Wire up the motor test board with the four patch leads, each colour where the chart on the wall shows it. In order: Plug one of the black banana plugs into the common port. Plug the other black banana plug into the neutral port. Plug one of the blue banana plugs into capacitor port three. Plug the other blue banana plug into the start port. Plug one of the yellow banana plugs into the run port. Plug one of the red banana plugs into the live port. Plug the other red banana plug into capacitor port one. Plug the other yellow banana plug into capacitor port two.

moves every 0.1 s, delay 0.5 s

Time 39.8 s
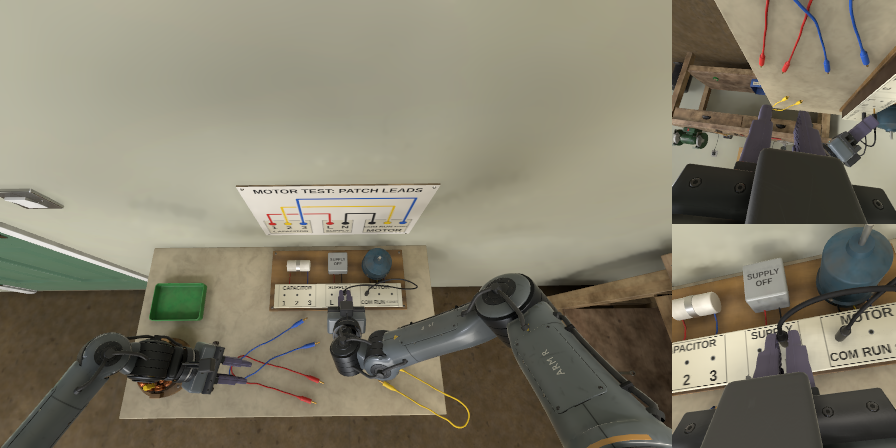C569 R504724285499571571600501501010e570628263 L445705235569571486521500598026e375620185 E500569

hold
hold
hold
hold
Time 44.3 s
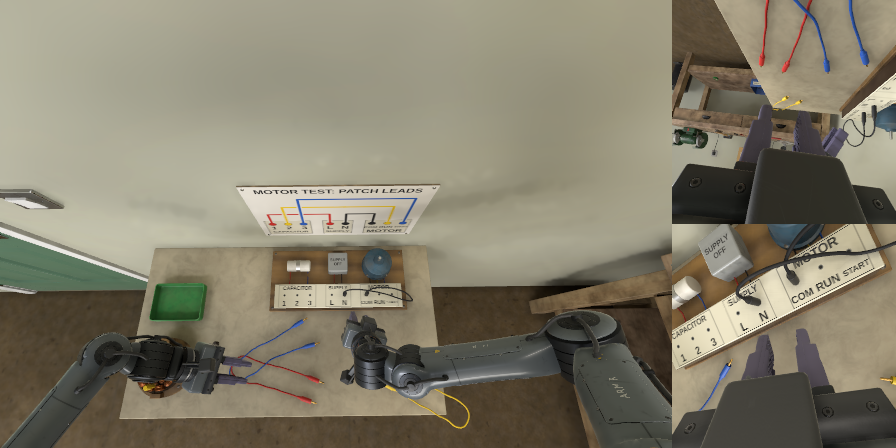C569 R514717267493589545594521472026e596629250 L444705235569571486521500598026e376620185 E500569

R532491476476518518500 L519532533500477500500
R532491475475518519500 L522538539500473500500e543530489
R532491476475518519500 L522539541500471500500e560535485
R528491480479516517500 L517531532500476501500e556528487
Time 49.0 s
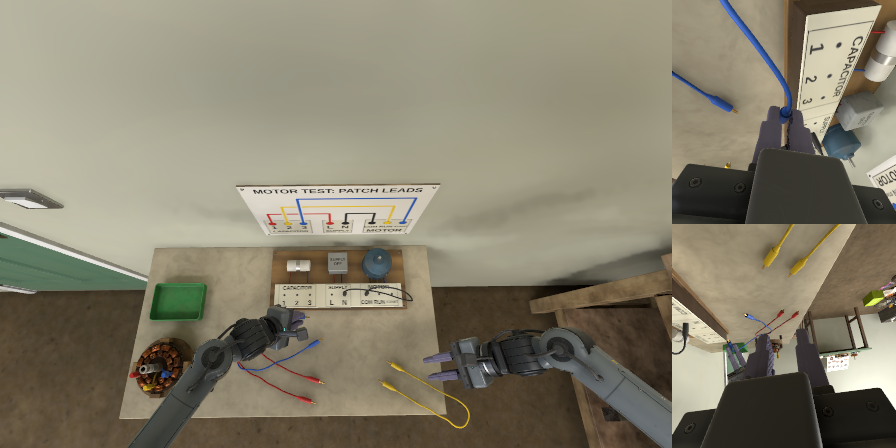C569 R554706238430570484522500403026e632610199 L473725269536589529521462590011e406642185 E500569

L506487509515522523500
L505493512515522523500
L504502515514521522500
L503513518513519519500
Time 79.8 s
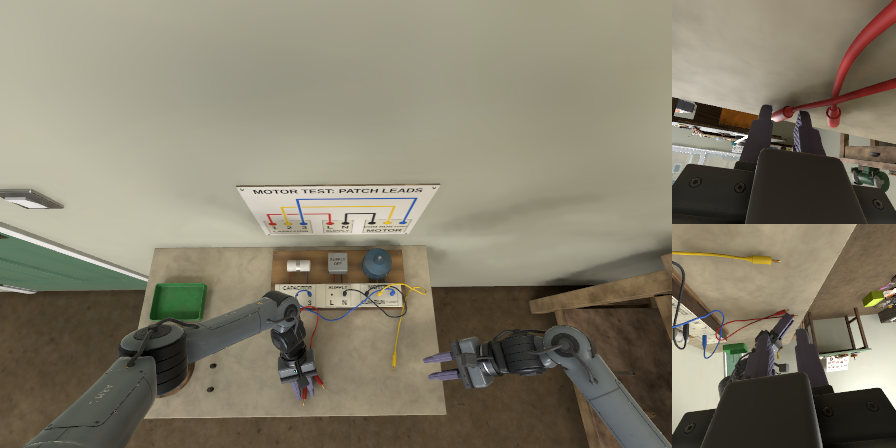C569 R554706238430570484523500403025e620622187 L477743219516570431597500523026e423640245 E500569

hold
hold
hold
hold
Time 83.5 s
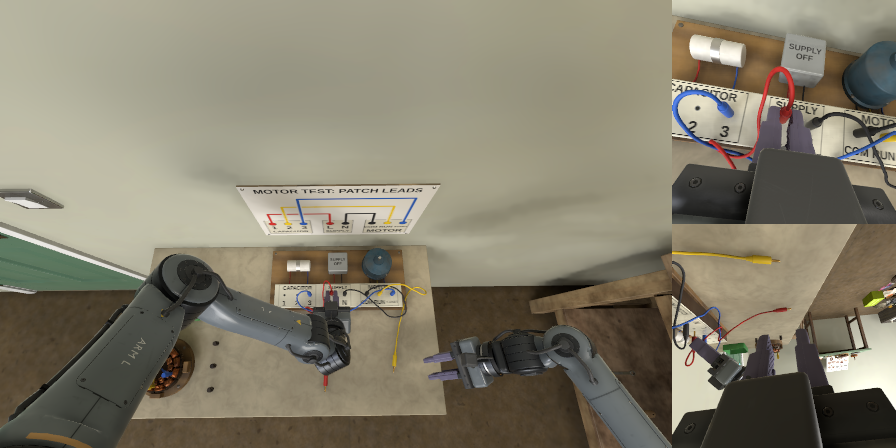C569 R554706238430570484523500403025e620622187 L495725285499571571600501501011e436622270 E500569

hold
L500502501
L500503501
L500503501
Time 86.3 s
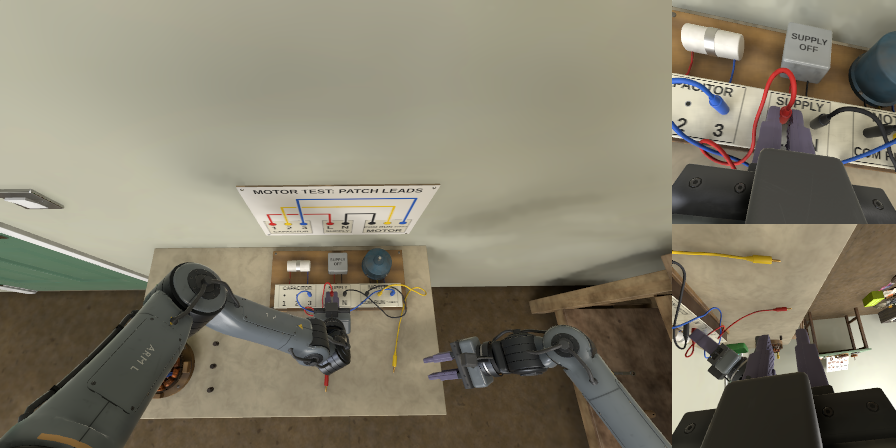C569 R554706238430570484523500403025e620622187 L495730285499570571600501501013e439625267 E500569

L500497497
L500492493
L500485487499500500500
L500480481495500499505
L499481476489499498500
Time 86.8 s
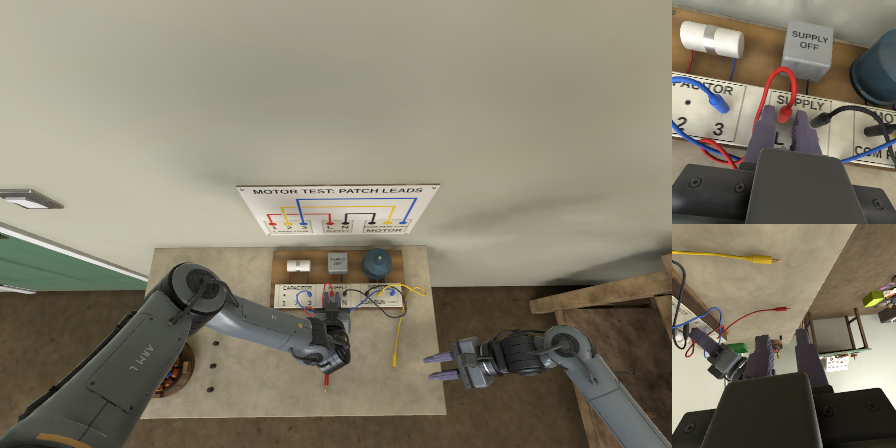C569 R554706238430570484523500403025e620622187 L495731285499571570600501501021e438625267 E500569

L499484475482497498500
L499492476476497497500e455519470
L497500477473497496500e467521465
L496504477470496496500e482522464
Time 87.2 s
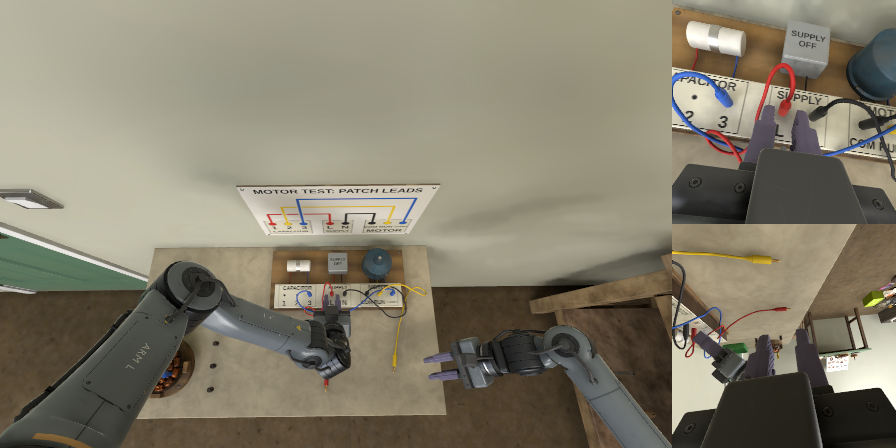C569 R554706238430570484523500403025e620622187 L495727281499572570600500501021e436624268 E500569

L495505475468496496500e496519469
L495507474467496496500e505513481
L495509472466496496500e511505497
L496511471465496496500e515502505
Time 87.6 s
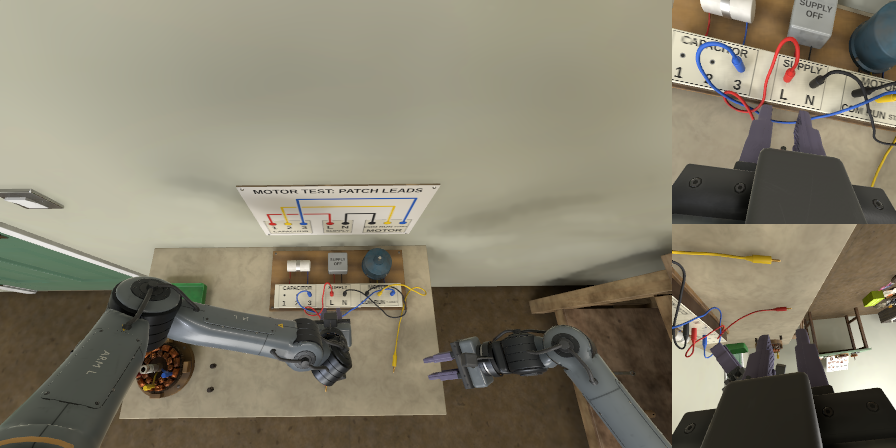C569 R554706238430570484523500403025e620622187 L495720270500587549600497505026e419628261 E500569

L497513472465496496500e519502505
L498513471466496495500e524499510
L499511473467496495500e529494518
L498508481475496497500e530493518
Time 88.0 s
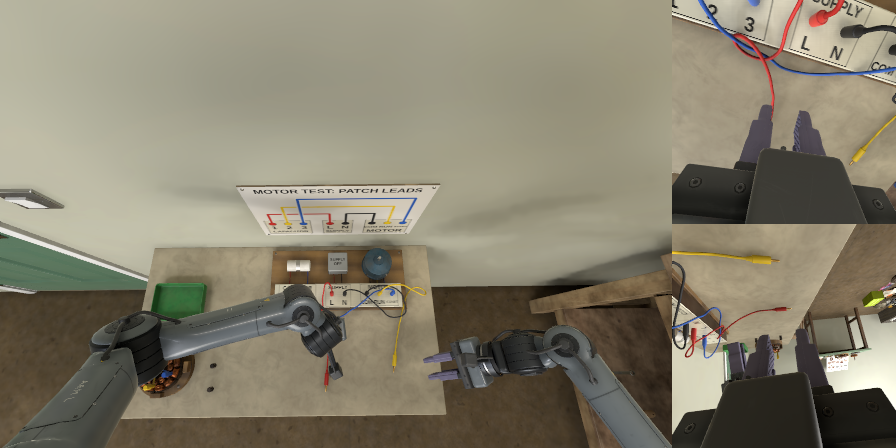C569 R554706238430570484523500403025e620622187 L493722259505600503599495512026e415636248 E500569

L499505489483497498500e526494513
L499503494491499499500e518496508
hold
L500501500
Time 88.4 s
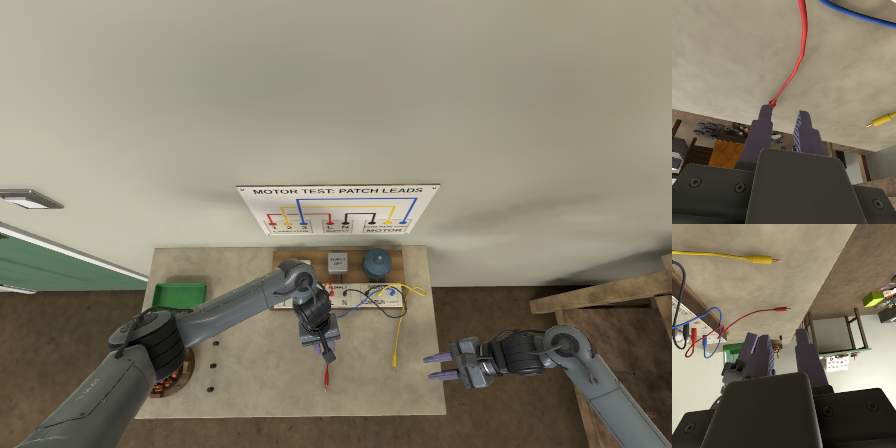C569 R554706238431570484523500403025e620622187 L491728246513587453598497521026e423637250 E500569

hold
hold
L500502497
L501505493
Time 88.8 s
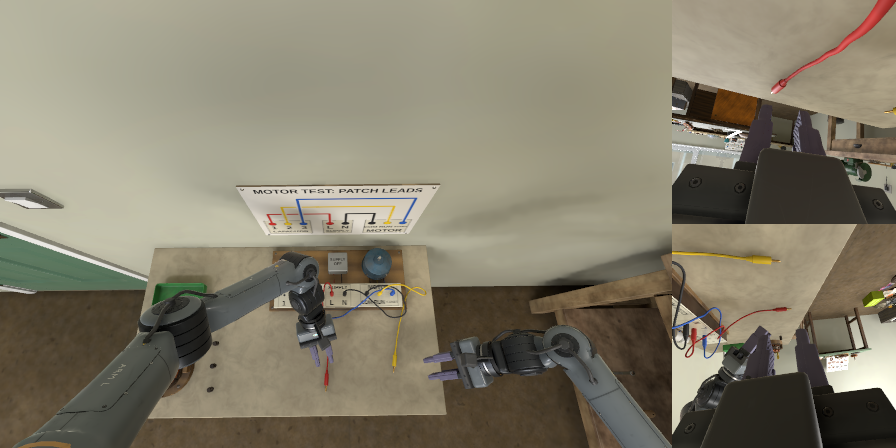C569 R554706238431570484523500403025e620622187 L490730240518570431597500525026e433634256 E500569

L502510486
L503515480
L503517478
L503517480501501500500
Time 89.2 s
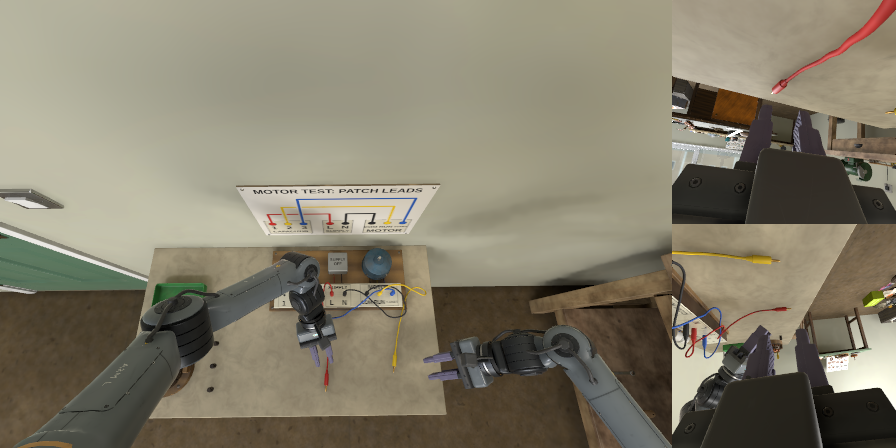C569 R554706238430570484523500403025e620622187 L490730240518570431597500525026e434634256 E500569

L502516486
L501514492
L500510497
L500506499
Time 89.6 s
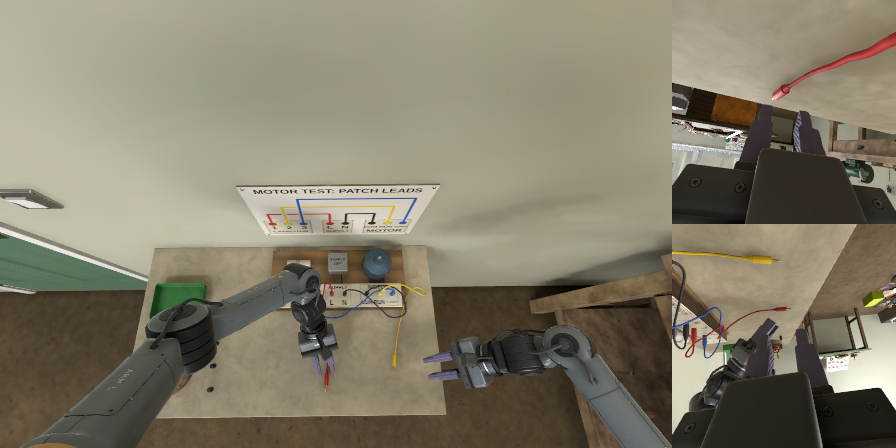C569 R554706238430570484523500403025e620622187 L491735233518570431597500525026e435636253 E500569

L501503500
hold
hold
L500501500500500500474
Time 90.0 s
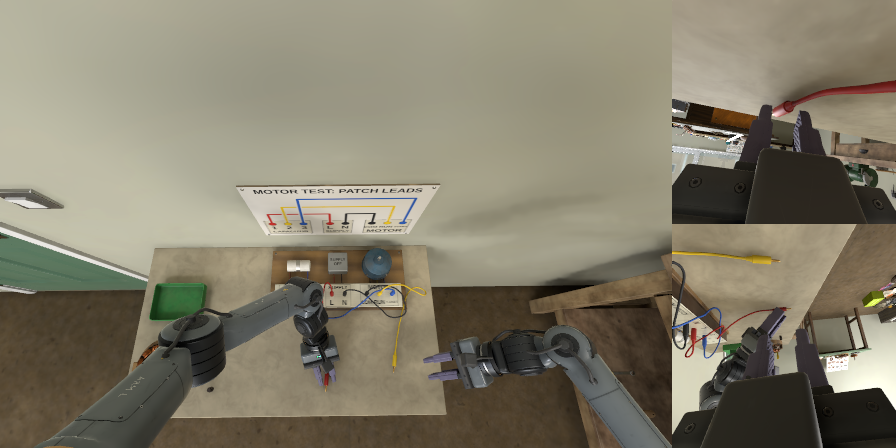C569 R554706238431570484523500403025e620622187 L492742228518570431597500524026e439639249 E500569

hold
hold
hold
hold
L501501500
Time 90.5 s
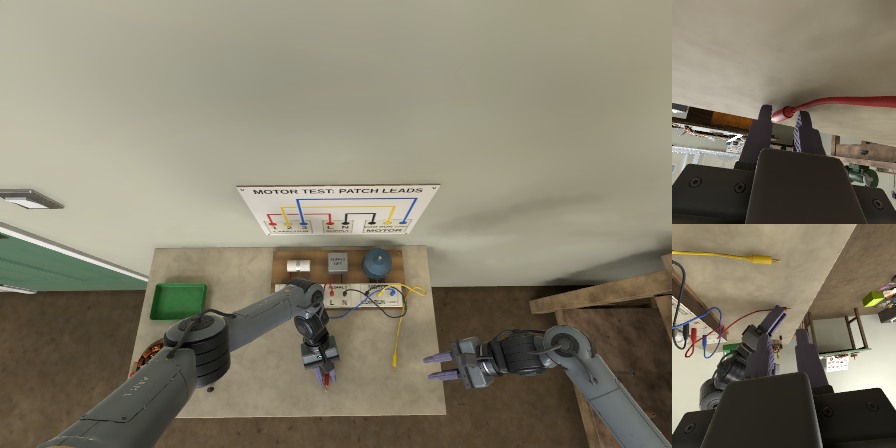C569 R554706238430570484523500403025e620622187 L492743227517570431597500524026e441639249 E500569

L501501500501499500500
hold
hold
L501501500500500500500
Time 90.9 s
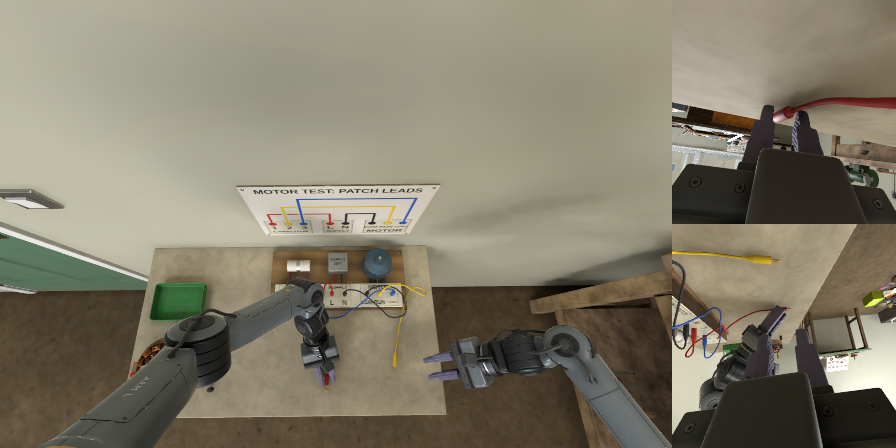C569 R554706238430570484523500403025e620622187 L492743228517570431597500524015e441639249 E500569

hold
hold
L501495500502500500500
L501487501504500500500
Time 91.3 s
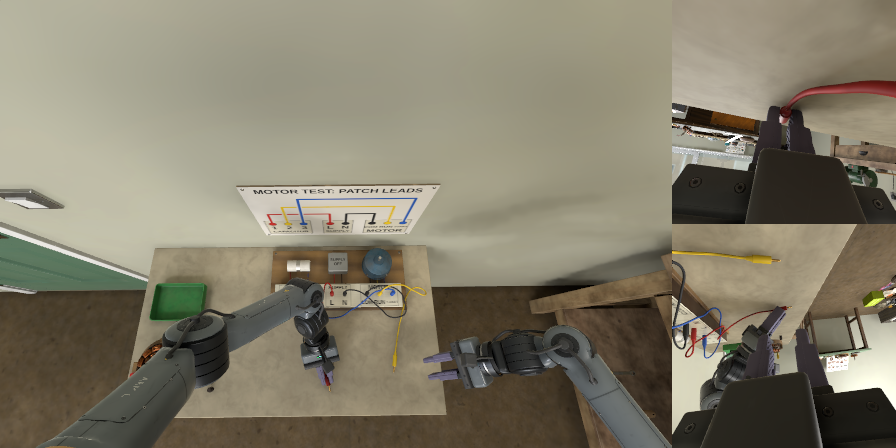C569 R554706238430570484523500403025e620622187 L492743228517571431597500525011e440639249 E500569

L496477504508501501500
L492471510514502502500
L485473522521503503500
L478478533527503503500
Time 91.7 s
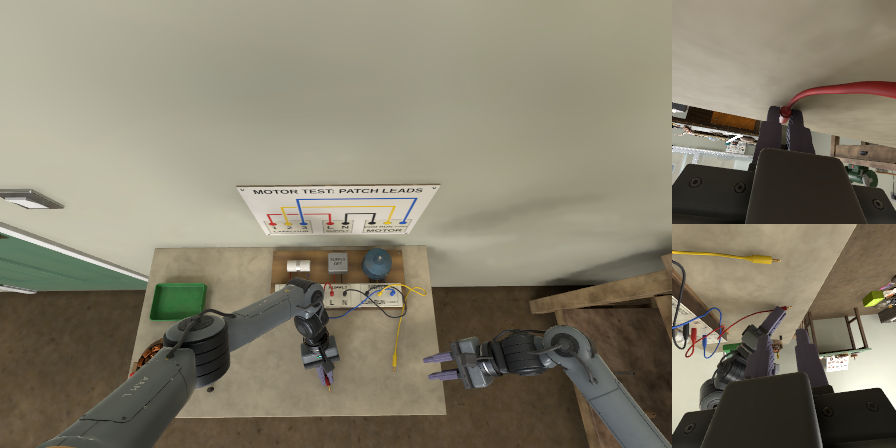C569 R554706238430570484523500403025e620622187 L492743228517571431597500525011e441639249 E500569

L473480540531504504500e456488496
L470481544533504504500e459486494
L470482545534504504500e460482496
L470481545534504504500e461479498
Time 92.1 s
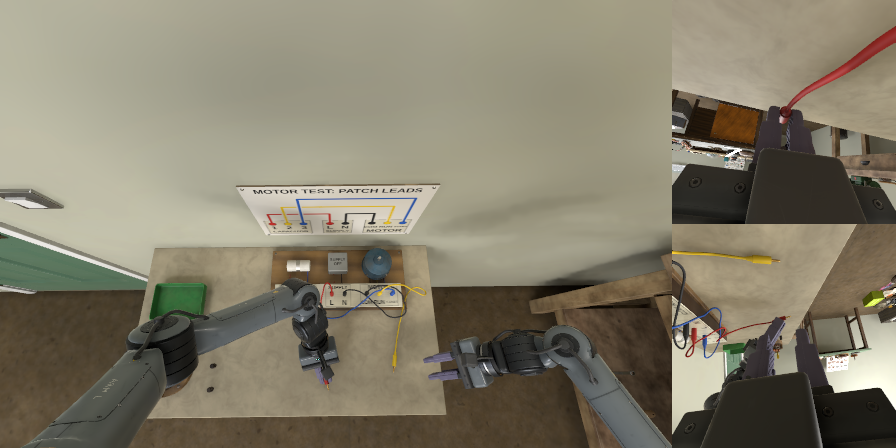C569 R554706238430570484523500403025e620622187 L491734230515580442597499523011e424638248 E500569

L475483539529504504500e468477503
L479486532524503503500e476473512
L483487529522503502500e484469523
L484491526520503503500e499469534
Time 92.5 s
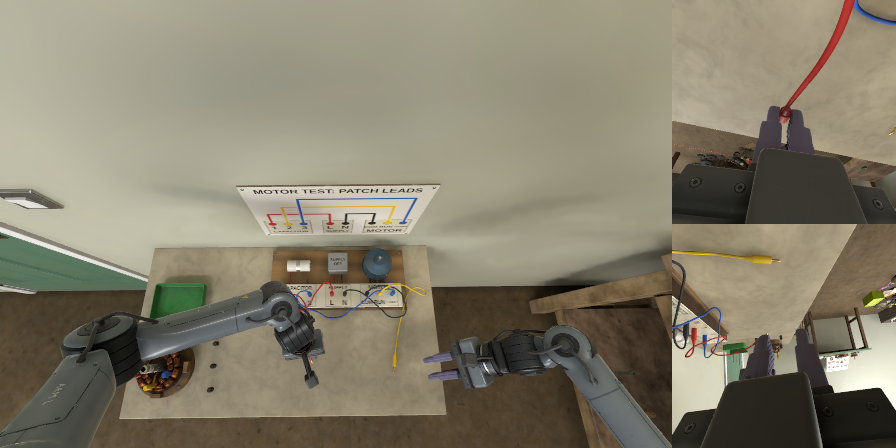C569 R554706238430570484523500403025e620622187 L479724247508598483599495516011e404632247 E500569

L486497525519502503500e516472541
L489500526519502502500e530478542
L490506525518502502500e538491533
L494514522516502502500e533512511
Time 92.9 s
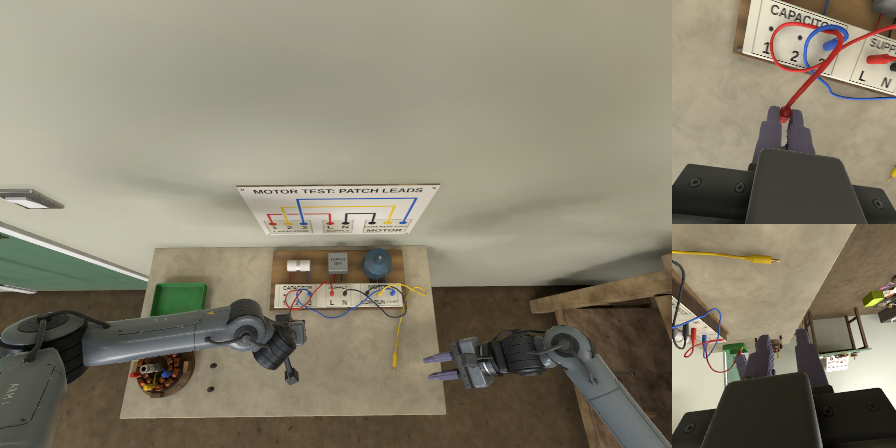C569 R554706238430570484523500403025e620622187 L468717264502596527600496508011e390622249 E500569

L499518518513502502500e522528490
L500518511509501501500e513528484
L500516506506500500500e509521487
L501512503e504514490
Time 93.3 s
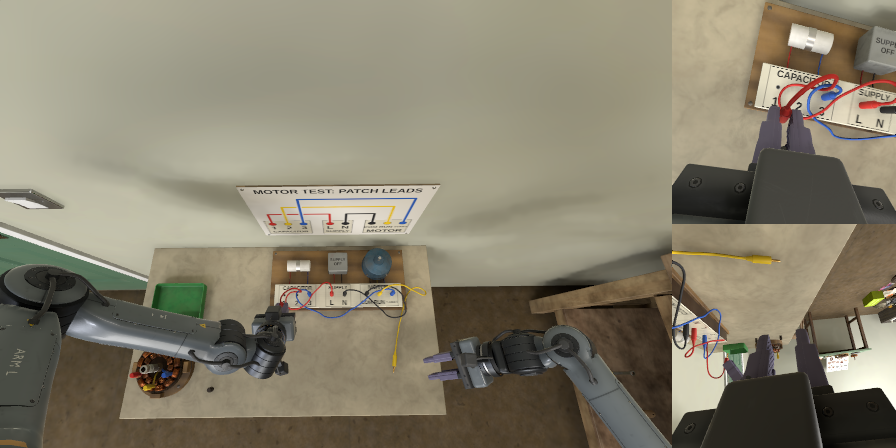C569 R554706238430570484523500403025e620622187 L461715276500584554600498504011e395610265 E500569

L501507500e499507492
hold
hold
L500501500
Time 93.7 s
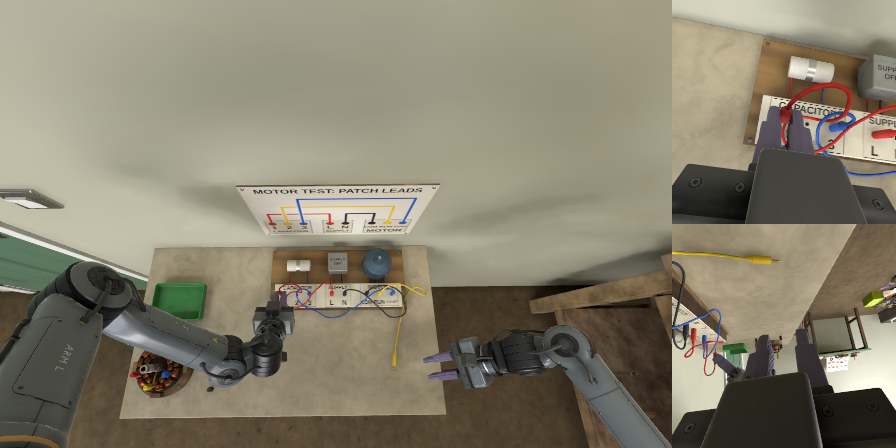C569 R554706238431570484523500403025e620622187 L459721284499572569600500501011e405618265 E500569

hold
hold
hold
hold
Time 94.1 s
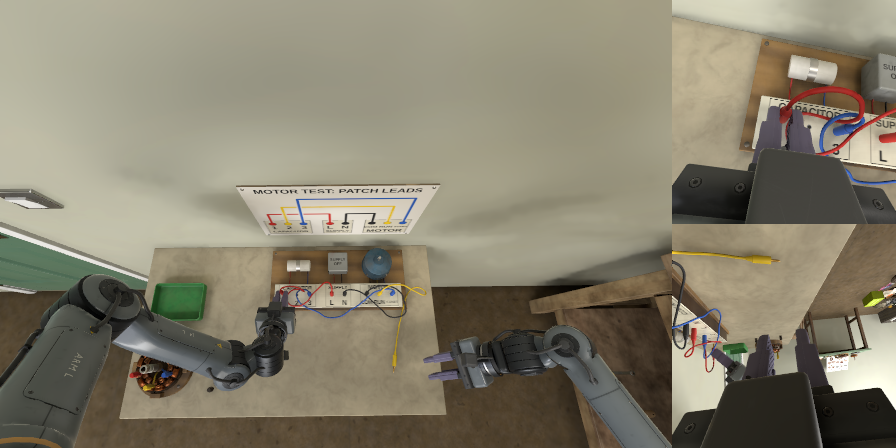C569 R554706238430570484523500403025e620622187 L460725284499571571600500501011e406622262 E500569

L500501500
L500503500e497504494
L500504500e496506492
L500504500e497505493
L500504501e498505493
L500504500e498504493
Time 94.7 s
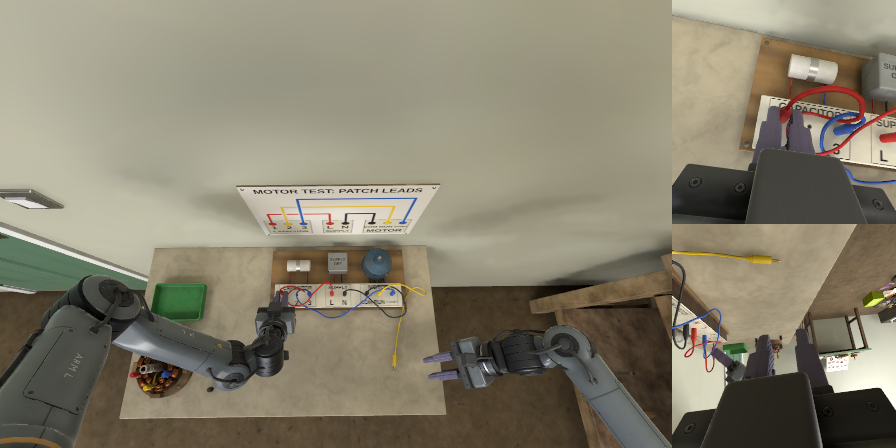C569 R554706238430570484523500403025e620622187 L460725284499571571600500501011e406622261 E500569

Le498503496
hold
hold
hold
